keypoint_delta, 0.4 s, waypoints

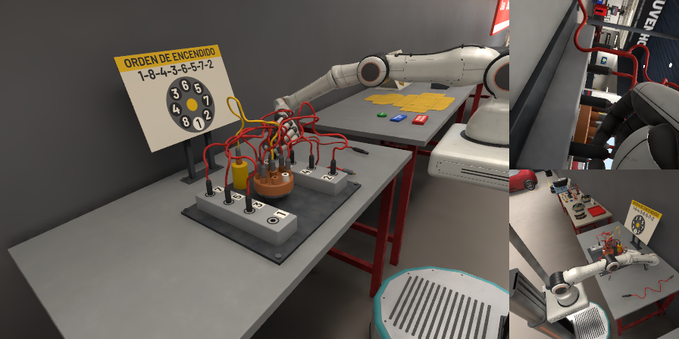R 25 415 1027, -66 40 -63, 61 -21 -77, 0, tips 21 52 151, 27 82 157, 9 63 95, -14 59 83, -31 59 75. Base. Camera 1328, -3 43 90, 100 7 0

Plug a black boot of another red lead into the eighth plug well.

R502499501490506514511499487t504486504i498511500m500499510r500499509l500498506 B500500500
